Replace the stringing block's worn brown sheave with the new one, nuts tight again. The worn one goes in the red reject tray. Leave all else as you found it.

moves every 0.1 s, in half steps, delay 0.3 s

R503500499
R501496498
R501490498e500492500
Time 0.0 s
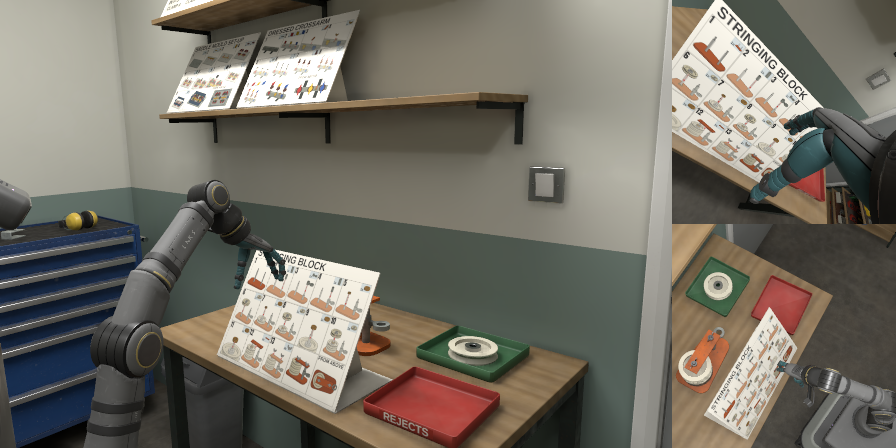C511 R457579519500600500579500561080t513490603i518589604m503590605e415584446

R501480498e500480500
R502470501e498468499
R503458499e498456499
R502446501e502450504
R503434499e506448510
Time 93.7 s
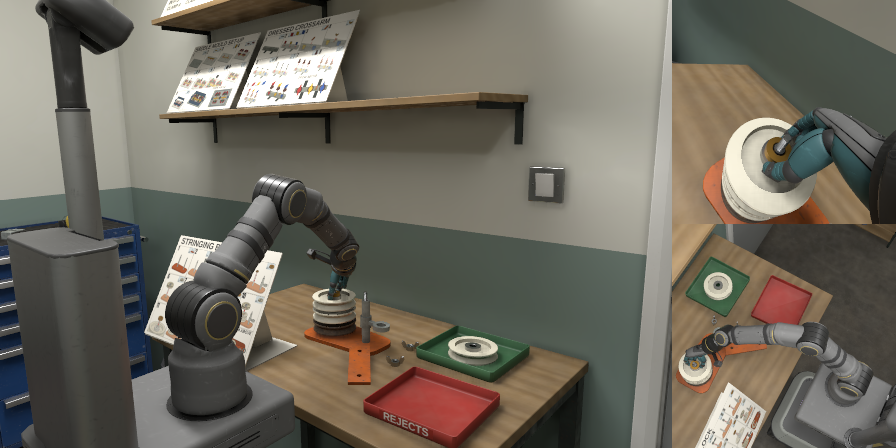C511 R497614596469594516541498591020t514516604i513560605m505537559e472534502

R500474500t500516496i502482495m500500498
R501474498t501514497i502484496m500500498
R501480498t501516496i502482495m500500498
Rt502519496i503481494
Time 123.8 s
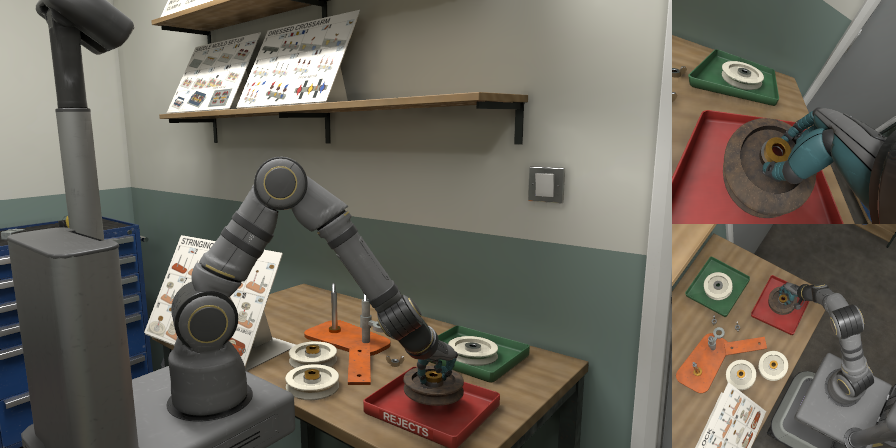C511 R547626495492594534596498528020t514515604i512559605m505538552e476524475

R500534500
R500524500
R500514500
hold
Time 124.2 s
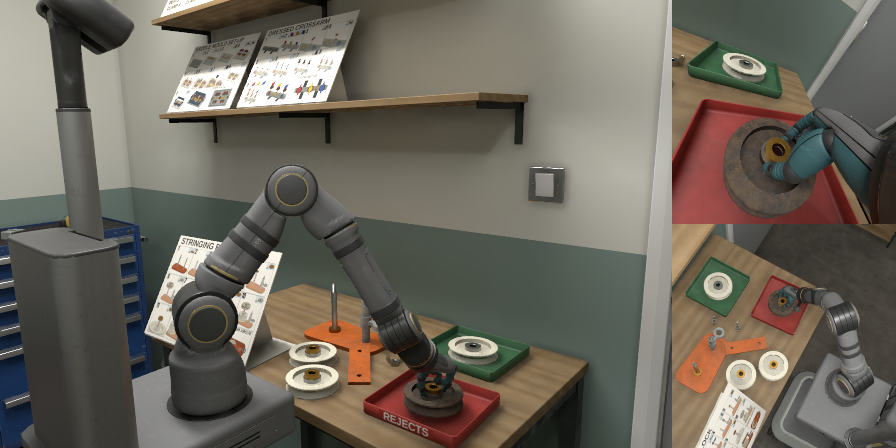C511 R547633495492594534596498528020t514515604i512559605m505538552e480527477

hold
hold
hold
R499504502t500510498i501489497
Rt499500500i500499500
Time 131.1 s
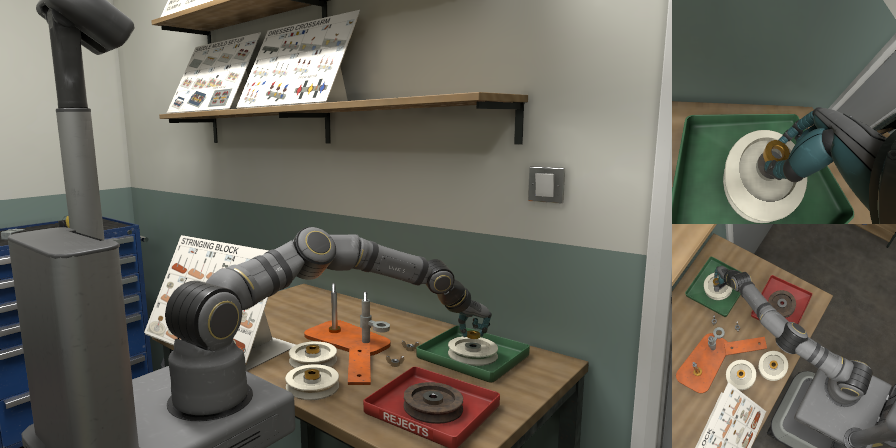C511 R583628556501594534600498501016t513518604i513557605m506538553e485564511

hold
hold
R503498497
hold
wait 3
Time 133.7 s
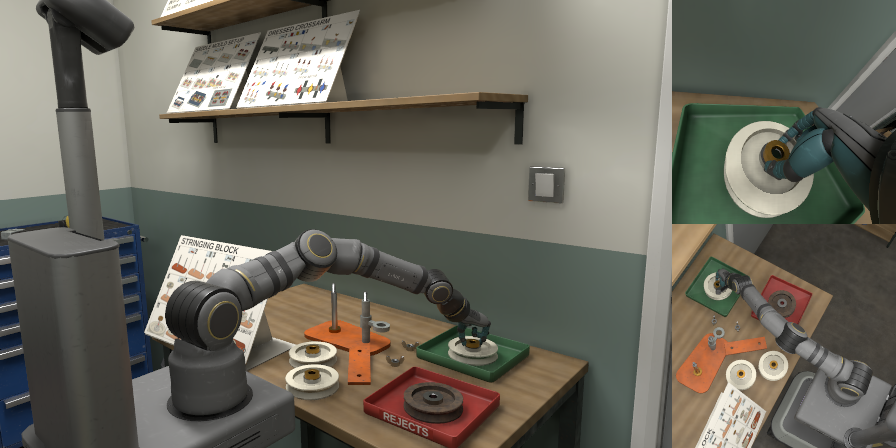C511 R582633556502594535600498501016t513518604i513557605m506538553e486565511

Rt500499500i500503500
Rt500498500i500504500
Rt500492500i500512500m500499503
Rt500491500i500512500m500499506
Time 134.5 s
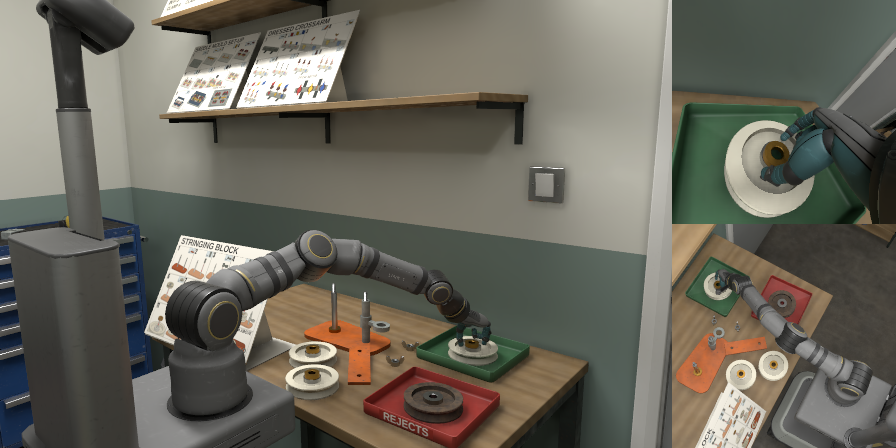C511 R582634556502594535600498501031t513509605i513569605m506536557e486565511

R500504500
R501514498
R501518498
hold
hold
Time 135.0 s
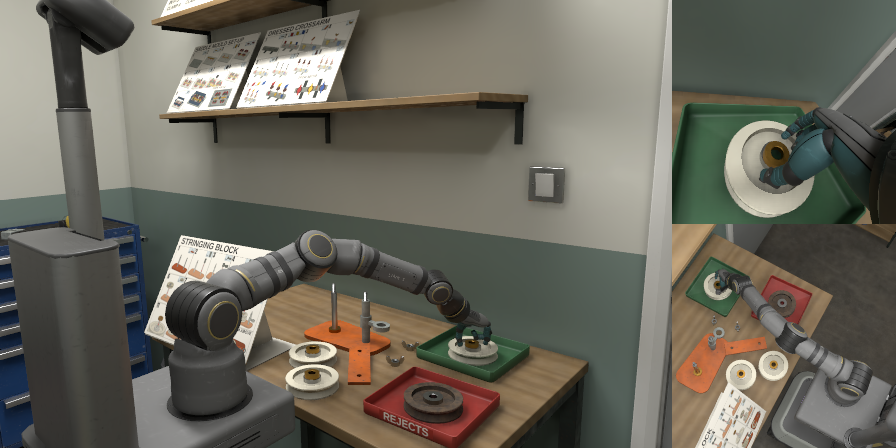C511 R582634556502594535600498501033t513508605i513571605m506536562e486565511

hold
hold
Rt499505500i499494500m500500501
Ri500494500
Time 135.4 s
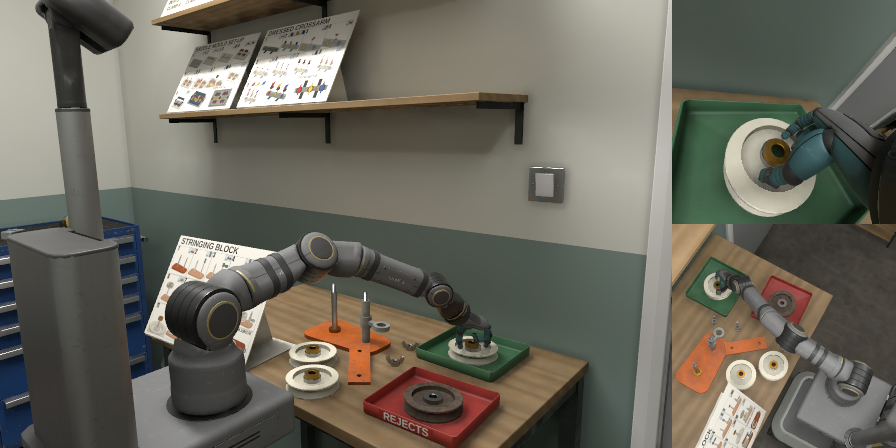C511 R582635556502594535600498501033t513508605i513571605m506536562e486566511

hold
Rt499505500i500495500
Ri500495500
Rt499500500i500501500
Rt500508499i501494499m500500499
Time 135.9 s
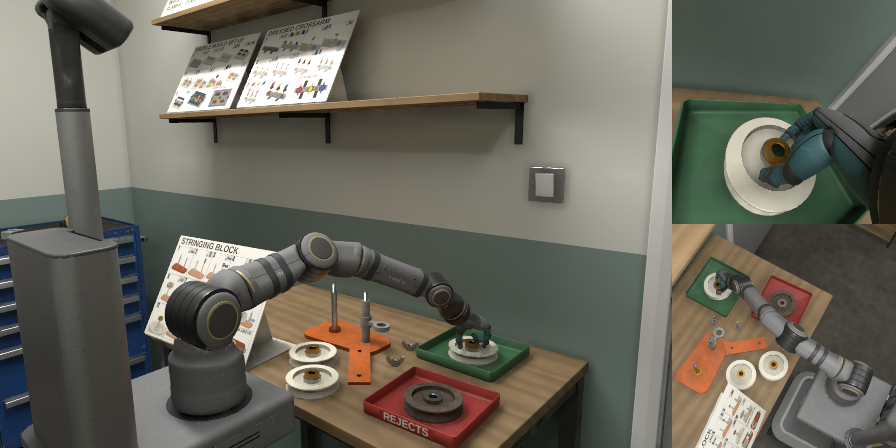C511 R582635555501594535600498501030t514508605i513566605m506536563e486566511

Rt500516498i502486497m500500497
Rt500522496i502480495
R499506502m500500497
Rt499519496i502480495m500500497
hold
R499502502m500500497
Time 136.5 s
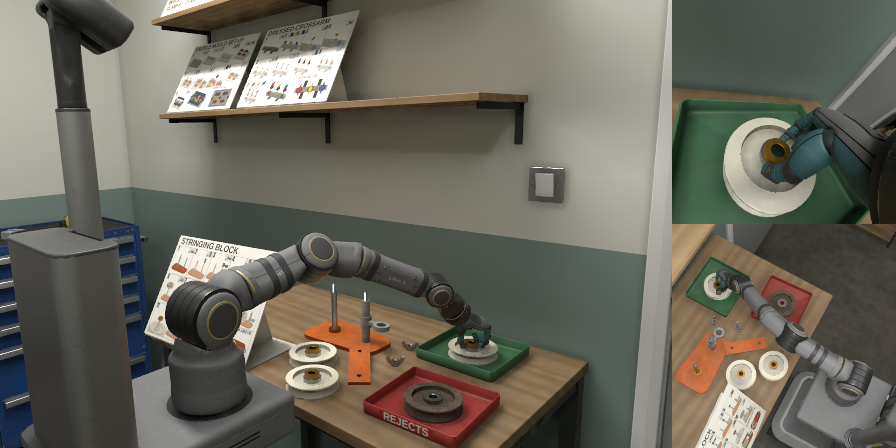C511 R583635555502594535600498501023t514514604i513562605m506536561e486566511

R499498502
R499490502
R500480500m500500497
R500474500t500516497i503483496
Rt501514498i502485497
Rt503516497i503483496m500501499
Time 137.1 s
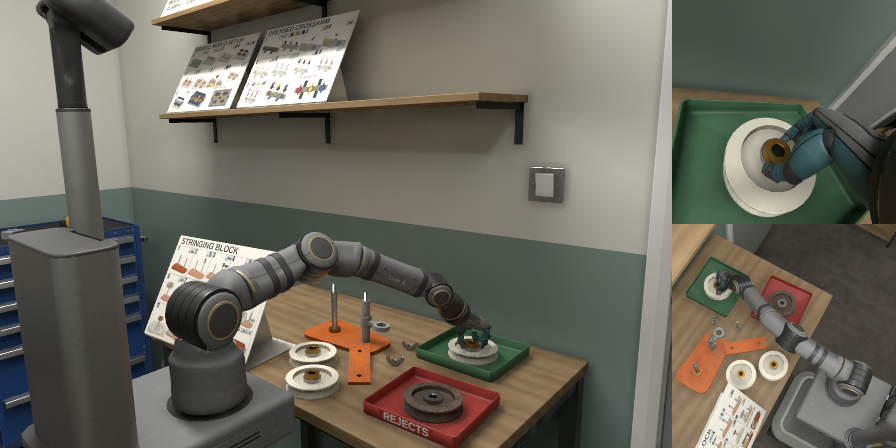C511 R582635555502594535600498501021t514515604i512561605m506536556e486566511

R501490498t503518497i503481495m500501499
R501492498t503520496i503481494
Rt503522495i502479493
hold
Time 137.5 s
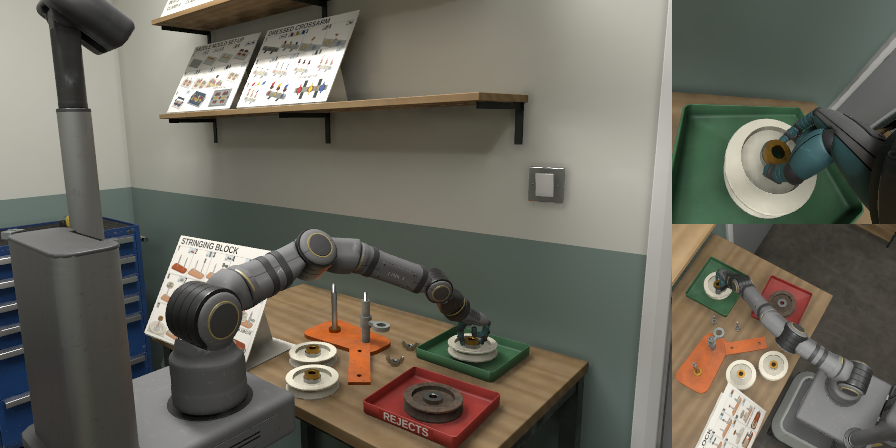C511 R582633556502594534600498501022t512514604i513561605m506536554e486564511

hold
hold
R498494499
hold
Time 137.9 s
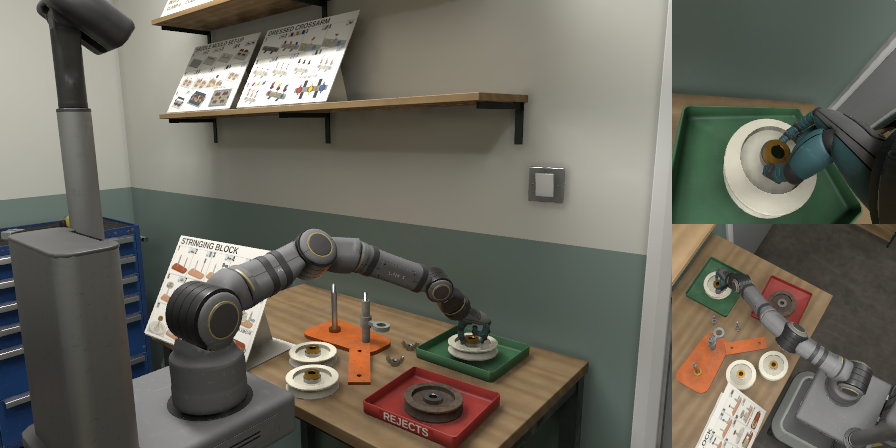C511 R582632556502594535600498501022t512514604i513560605m506537553e486564511

hold
hold
hold
R501484498t504522495i503480494
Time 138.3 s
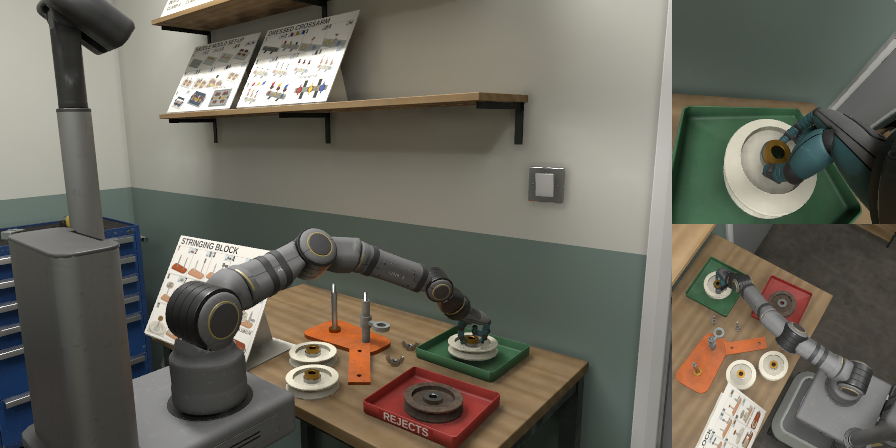C511 R582632556502594535600498501022t512514604i512560605m506537553e486564511

R500470500
R496444502500494500500
R486424504500486500500e487456497
R463408516500474500500
R435402529500466500500
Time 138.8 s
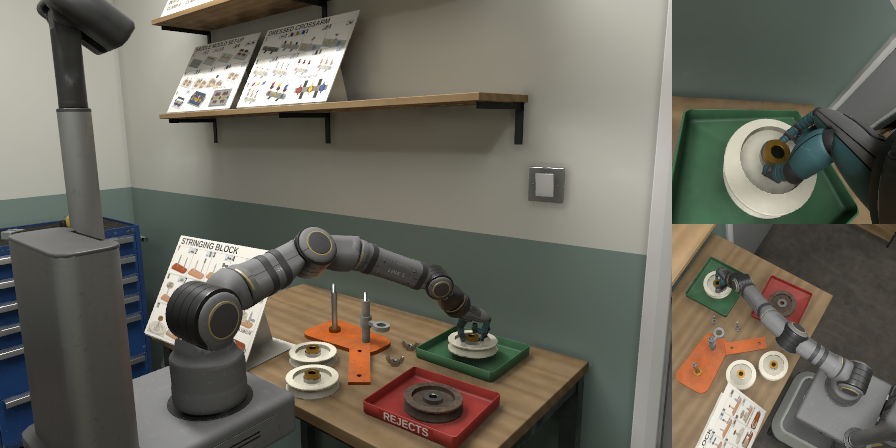C511 R582630556502594535600498501022t513514604i513560605m506537553e485563511

R409404544500458500500
R390412551500454500500
R380418557499452502500
R376420558499450502500
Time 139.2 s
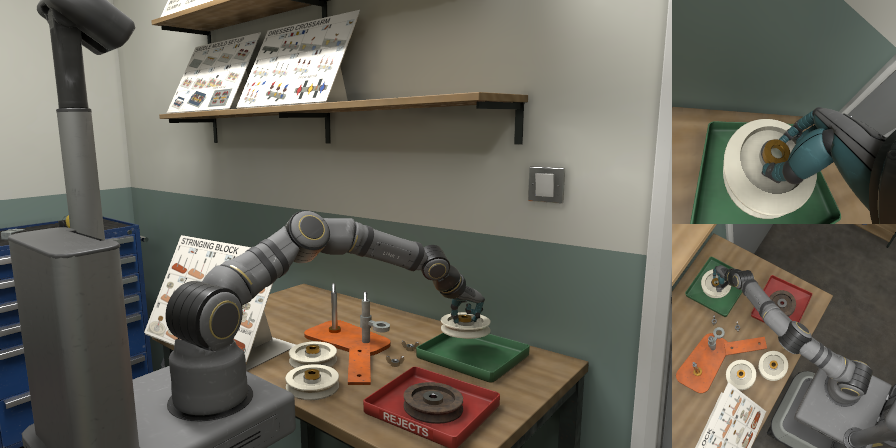C511 R577617559498594535599497513022t513514604i513560605m506537553e482555511

R374424561499450502500
R371428562499450502500
R368436562500450500500
R365446562502450501500
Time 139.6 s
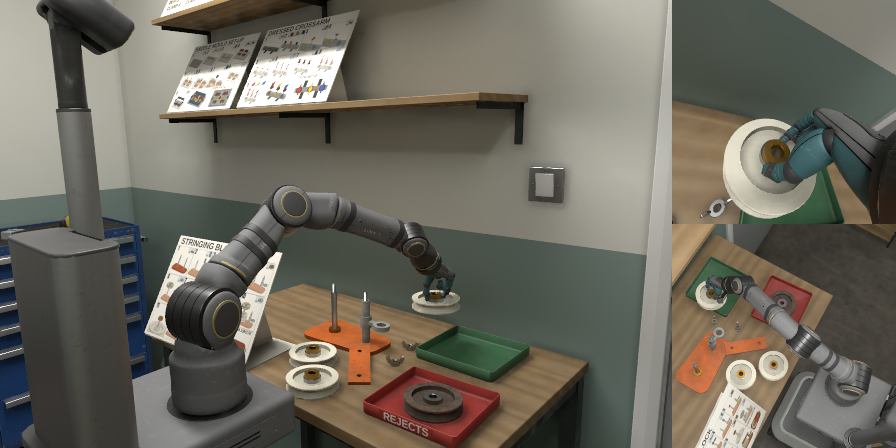C511 R559605567489594533593498537022t513514604i513560605m506537553e474541508

R363460565502450501500e455466489
R361472567500452503500
R360482568499452502500
R360490568499452502500
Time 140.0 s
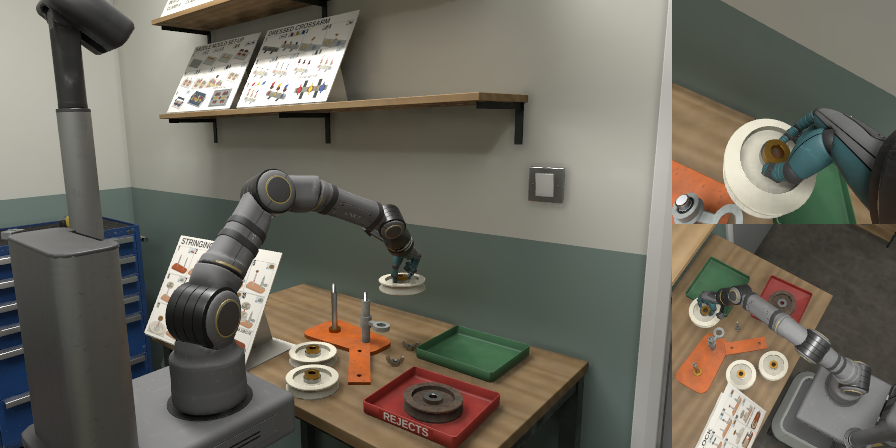C511 R539596577482594529580497560022t513514604i513560605m506537553e466532504

R365494565500452500500
R371496562500456500500
R386498553500460500500
R406498544500468500500
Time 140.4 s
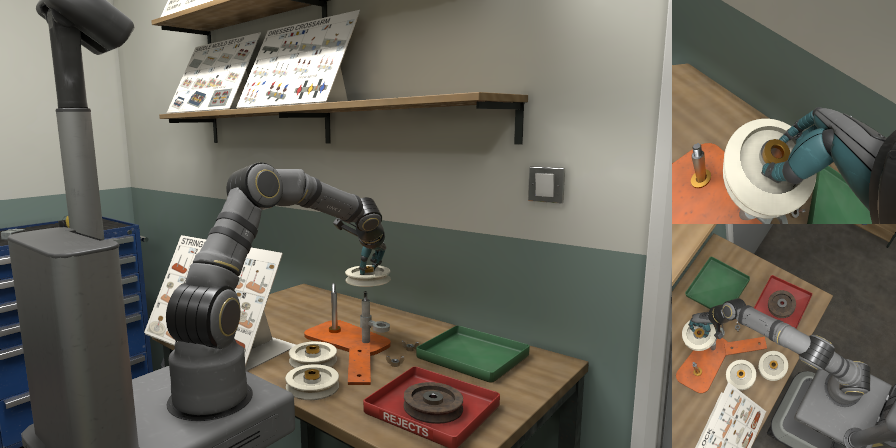C511 R517593587475594523563498578022t514514604i513560605m506537553e460528504

R436506530502476501500
R463512516502484501500
R484512507
hold
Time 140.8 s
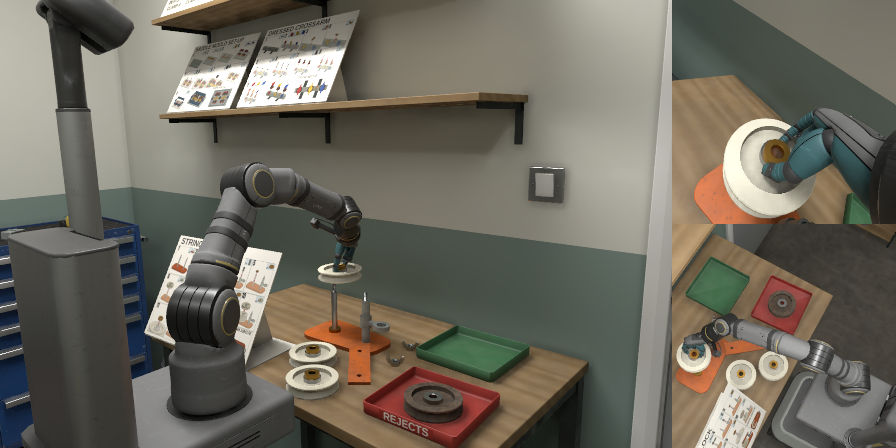C511 R500594595471594517545498589022t514514604i513560605m506537553e457528505

hold
hold
hold
hold
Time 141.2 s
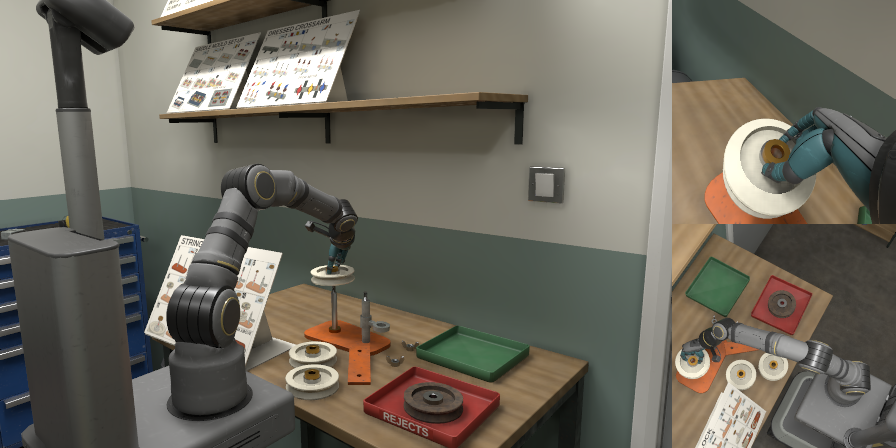C511 R496596597470594516541498591022t514514604i513560605m506537553e457529505

R503496497
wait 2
R504506495499500502500t504522495
R505520497
R505540497
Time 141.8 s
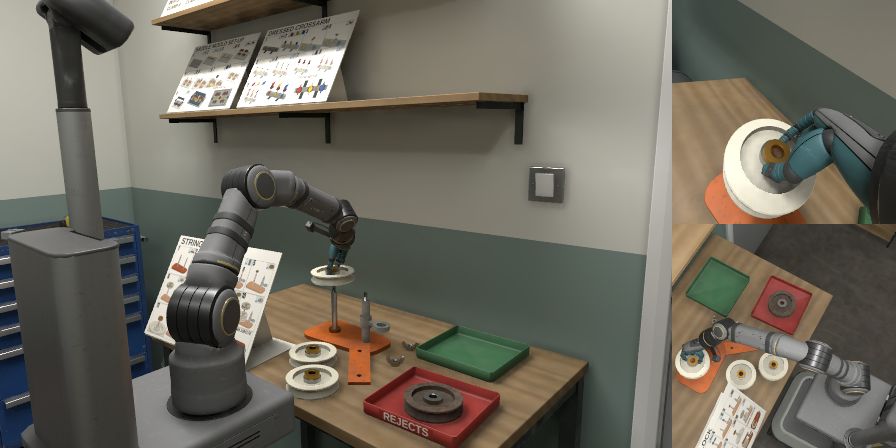C511 R496596597470594516541498591022t514514604i513560605m506537553e457529505

R504558498
R503578497
R503592497e519530524
R501598498
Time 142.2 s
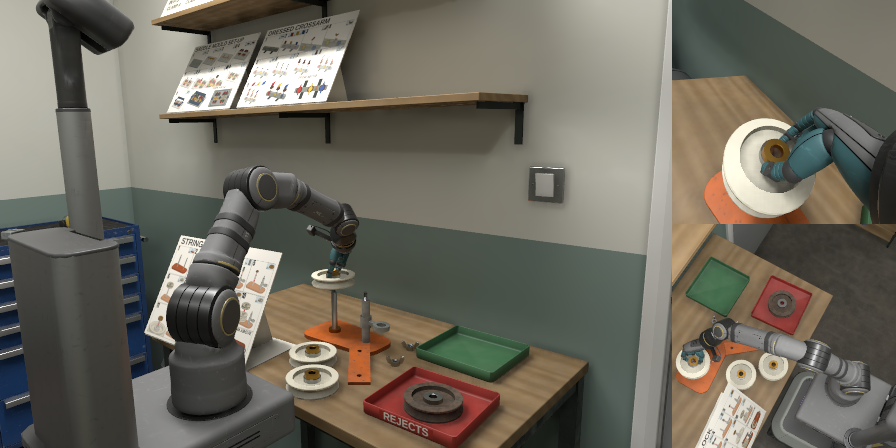C511 R497599597469594516541498591022t515514604i513560605m506537553e458530506

R501596498
R500588497
R501578496
R501566496t501522495
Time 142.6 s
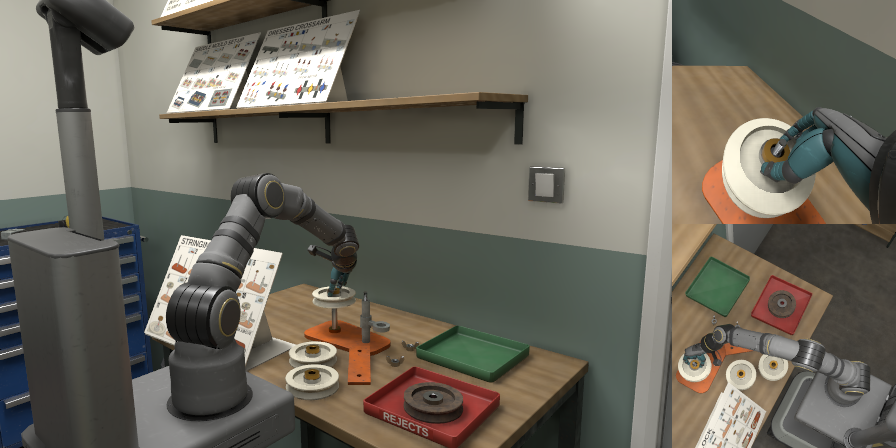C511 R497611597469594515540498591022t515514604i513560605m506537553e460534509

R500554497
R501540498
R501528498
R501516498
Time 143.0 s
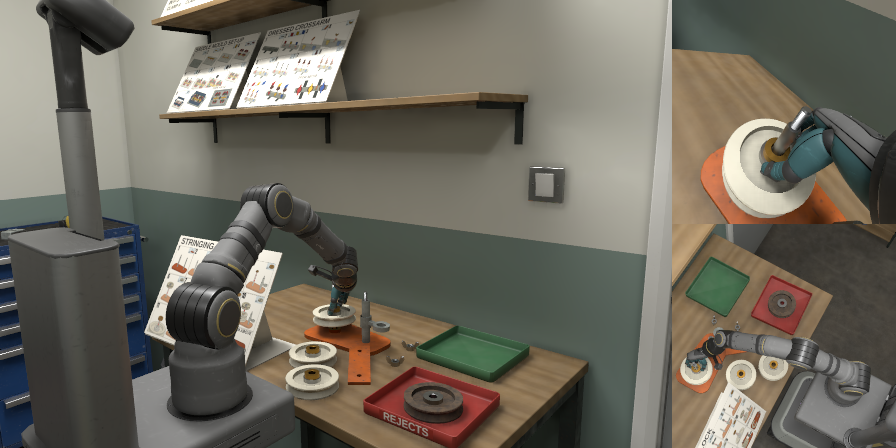C511 R497626597469594515541499591022t515514604i513560605m506537553e464539512

hold
hold
hold
hold
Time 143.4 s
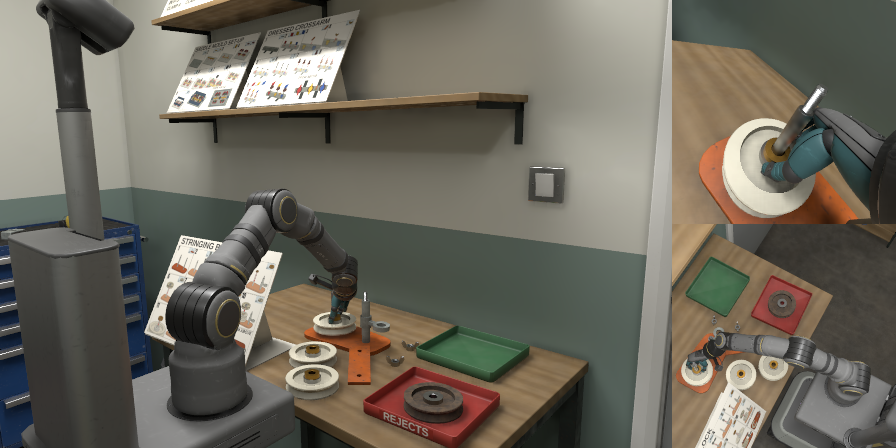C511 R497631597469594515541499591022t515514604i513560605m506537553e466541513

hold
R501500498t500511498i501489498
Rt500499500i500499500
Ri500501500
Rt500499500i500501500
Rt500499500i500502500
Rt500498500i500502500
Rt499493500i500509500m500499504
Ri500508500m500500505
Rt498493500i500506500m500500505
Rm500500505
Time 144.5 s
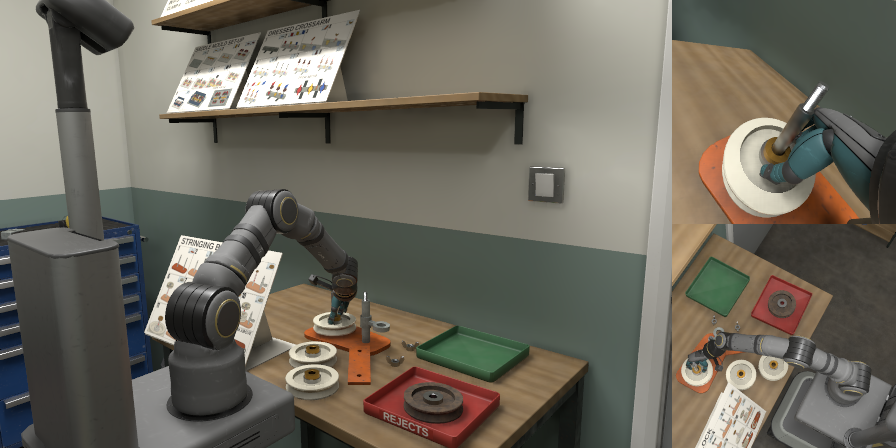C511 R497631596469594515541498591026t515512605i512563605m506537553e467542513

Rt497497500m500500505
hold
Rt497500499
hold
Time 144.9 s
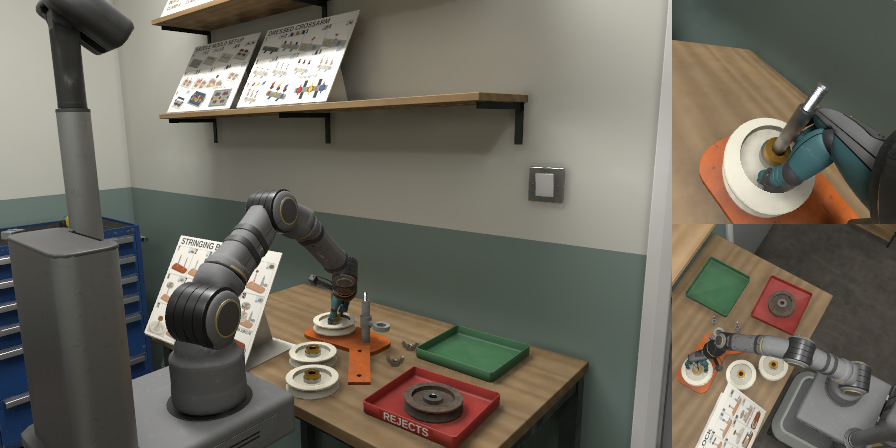C511 R497631596469594515541498591035t514506605i512570605m506537558e467542513

R501492498t498501499
R501482498t498502500
R500460500t500502500
R500438500t501503501
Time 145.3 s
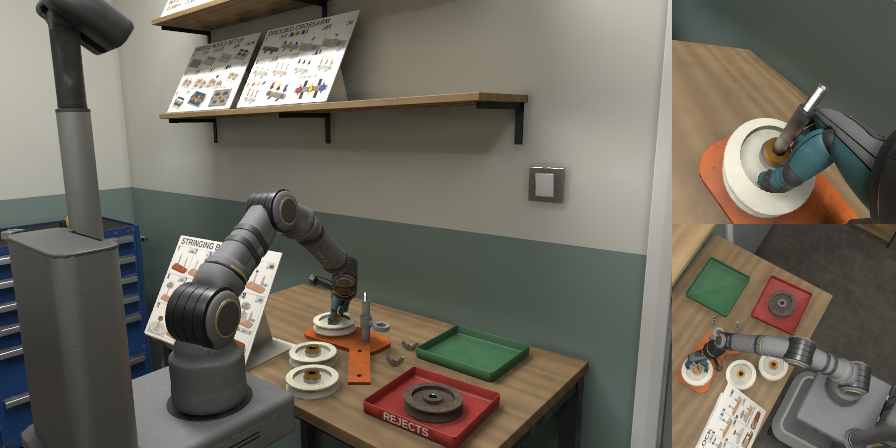C511 R497631596469594515541499591037t513504604i512571605m506537562e467542513

R500412500
R501386498
R499370494502498501500t501501500
R499362486500494500500e463452467
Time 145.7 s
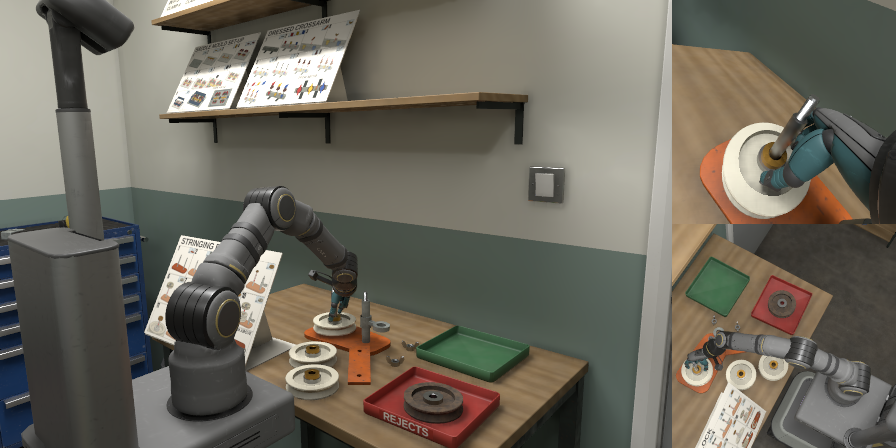C511 R497627596469594515541498591035t511506604i512571605m506537562e465540512

R495374462500490500500
R489398429500484500500
R483430395499480502500
R479456371499476502500
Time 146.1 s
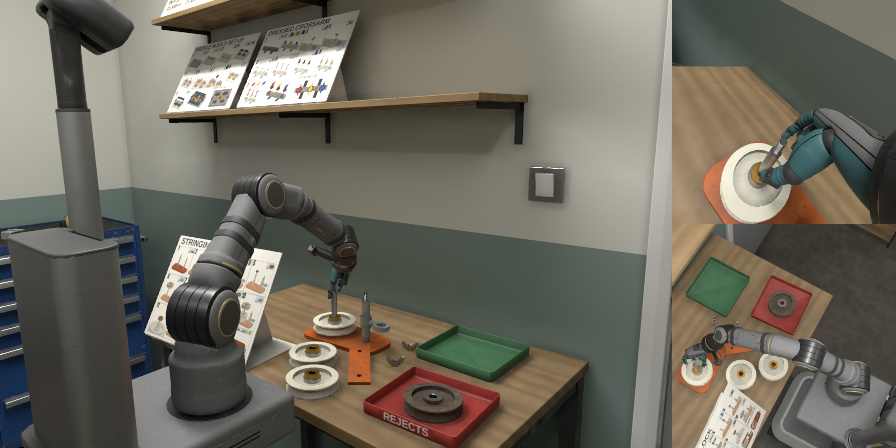C511 R497609596469594516540498592033t512508605i512571605m506537562e460532508

R476478360499474502500
R475492355500474500500
R475508355500474500500
R475522357500474500500
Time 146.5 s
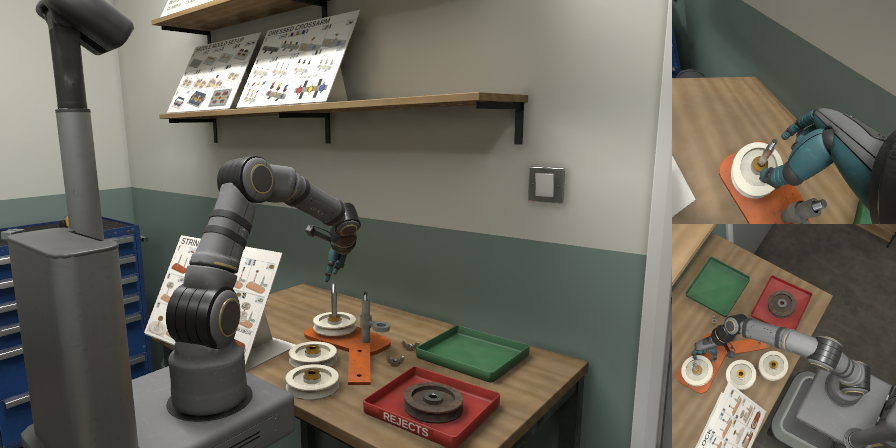C511 R495595583468594513532498595033t513508604i512571605m506537562e456523497

R477540362499474502500
R478558367499474502500
R478574376499474502500
R479588384497474500500
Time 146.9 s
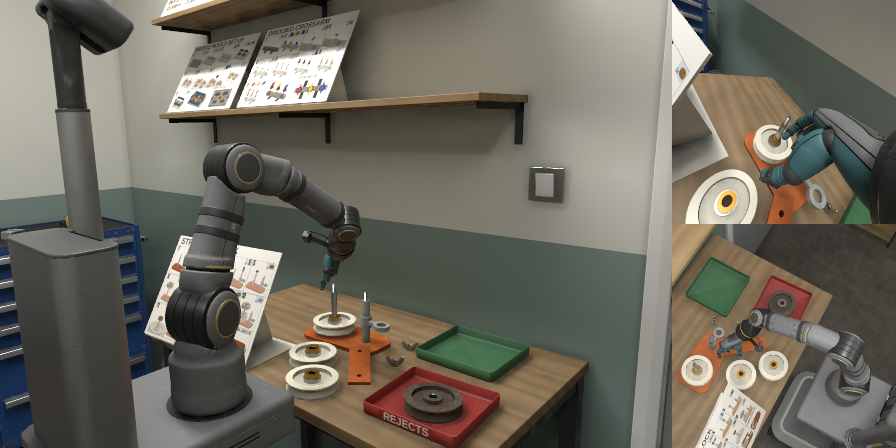C511 R491595561467594509519497598033t513508604i512571605m506537562e453517484

R482594394498474499500
R482594402500476500500
R485586415500478500500
R488574427500482500500
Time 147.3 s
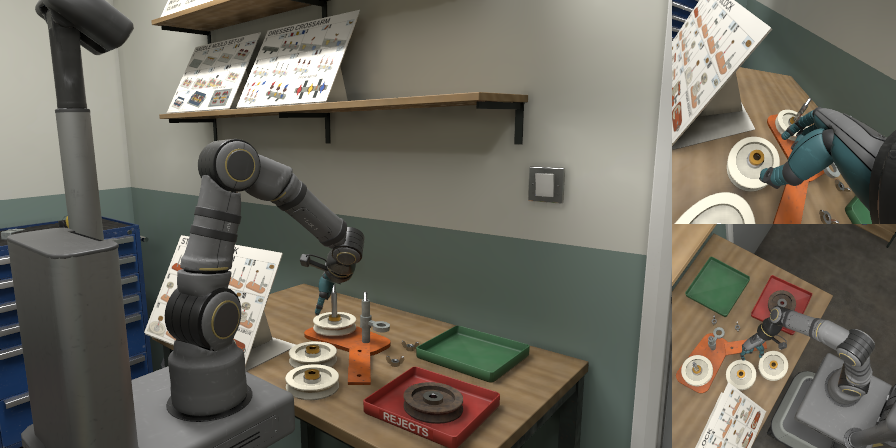C511 R488605542466594504506497600033t513508604i512571605m506537562e453516479

R490558443499486502500
R493544458499490502500
R496528473
R497516485498496499500
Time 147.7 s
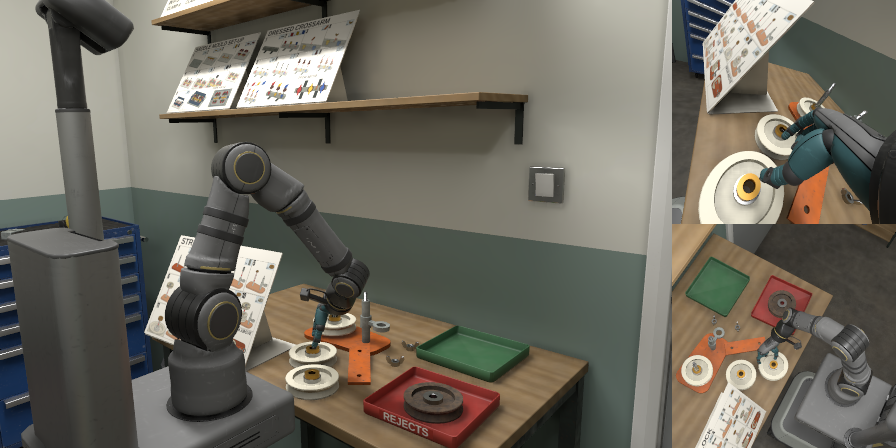C511 R485617529466594501495497600033t513508604i512571605m506537562e458517482

hold
hold
hold
hold
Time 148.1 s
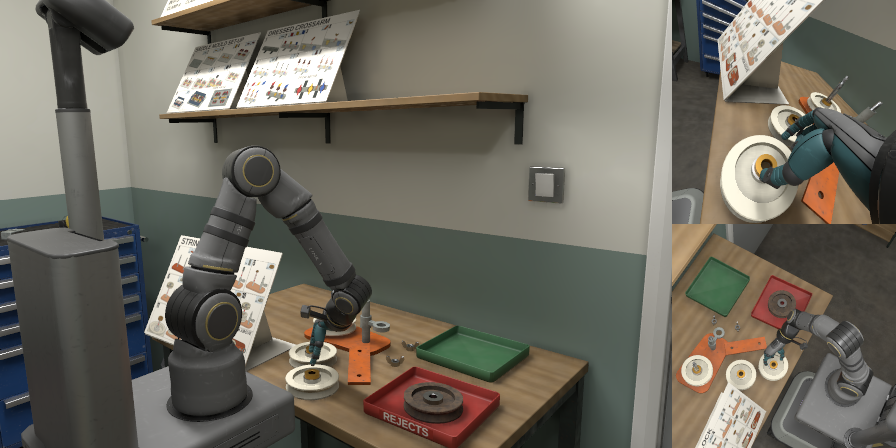C511 R484624523465594499490498599033t513508604i512571605m506537562e462519484

hold
hold
R503500503
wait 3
R500500500
